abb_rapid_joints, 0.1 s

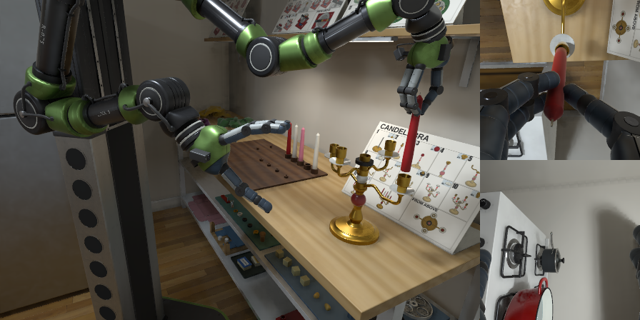R joints 10 -36 141 0 -63 0, 437 -286 342, 97 -18 -14, 14 -2 99, 126, tips 0 -75 146, 12 74 147, -12 74 147. L joints -23 50 68 -30 -92 -132, 720 -1 404, -1 -4 -100, 84 54 -3, 4, tips 0 11 146, 12 -9 146, -12 -13 147. Torso joints 816. Base. Camera 504 -754 535, -23 90 -36, 97 25 0
T_ROB_R: MoveAbsJ [10.1,-36.4,141.0,-0.4,-62.5,0.4], vmax, fine, tool0;
T_ROB_R: g_MoveTo 126.1;
T_ROB_R: Set_thumb [0.0,-74.9,145.6];
T_ROB_R: Set_index [11.5,73.7,146.7];
T_ROB_R: Set_middle [-11.5,73.7,146.7];
T_ROB_L: MoveAbsJ [-23.4,49.9,67.7,-30.3,-92.1,-131.6], vmax, fine, tool0;
T_ROB_L: g_MoveTo 4.4;
T_ROB_L: Set_thumb [0.0,10.6,145.5];
T_ROB_L: Set_index [11.5,-8.9,146.1];
T_ROB_L: Set_middle [-11.5,-12.9,146.9];
Set_torso [815.8];
Set_base [0.0,0.0,0.0];

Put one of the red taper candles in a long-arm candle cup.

T_ROB_R: Set_thumb [0.0,-74.8,145.6];
T_ROB_R: Set_index [11.5,73.6,146.8];
T_ROB_R: Set_middle [-11.5,73.6,146.8];
T_ROB_L: MoveAbsJ [-23.4,49.7,67.3,-30.3,-91.7,-131.3], vmax, fine, tool0;
T_ROB_L: g_MoveTo 0.0;
T_ROB_L: Set_thumb [0.0,2.0,142.0];
T_ROB_L: Set_index [11.5,-4.1,144.1];
T_ROB_L: Set_middle [-11.5,-1.7,142.7];
